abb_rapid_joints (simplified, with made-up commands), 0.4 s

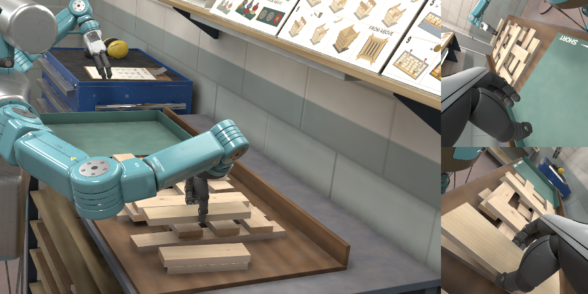R joints 84 75 -57 89 120 -92 -68, 465 -393 96, 0 0 -100, 8 100 0, 51, tips 14 12 124, 20 78 125, 3 79 125. L joints 83 72 -28 82 113 -106 -77, 478 444 214, 34 0 -94, 0 100 0, 40, tips 15 -19 124, 21 -74 125, 4 -75 125. Torso joints 203. Base. Camera -123 -1660 696, 42 85 -31, 90 -42 10
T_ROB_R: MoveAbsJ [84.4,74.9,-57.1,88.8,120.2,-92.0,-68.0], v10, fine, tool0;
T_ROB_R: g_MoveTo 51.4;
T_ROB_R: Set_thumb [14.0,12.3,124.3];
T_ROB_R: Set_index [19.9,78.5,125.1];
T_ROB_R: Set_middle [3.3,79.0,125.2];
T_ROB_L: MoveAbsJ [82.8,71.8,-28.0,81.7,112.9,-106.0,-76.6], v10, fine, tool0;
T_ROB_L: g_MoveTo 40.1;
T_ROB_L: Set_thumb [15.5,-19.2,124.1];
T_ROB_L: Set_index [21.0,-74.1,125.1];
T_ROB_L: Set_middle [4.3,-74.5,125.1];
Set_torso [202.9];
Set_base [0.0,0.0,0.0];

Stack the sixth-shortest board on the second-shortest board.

T_ROB_R: MoveAbsJ [81.1,78.8,-55.8,75.2,120.1,-97.8,-81.7], v300, fine, tool0;
T_ROB_R: g_MoveTo 36.4;
T_ROB_R: Set_thumb [16.6,52.4,112.7];
T_ROB_R: Set_index [19.8,51.2,118.2];
T_ROB_R: Set_middle [4.0,63.6,121.4];
T_ROB_L: g_MoveTo 40.4;
T_ROB_L: Set_thumb [15.6,-18.8,124.2];
T_ROB_L: Set_index [21.0,-74.2,125.1];
T_ROB_L: Set_middle [4.3,-74.7,125.1];
Set_base [0.1,0.0,0.0];
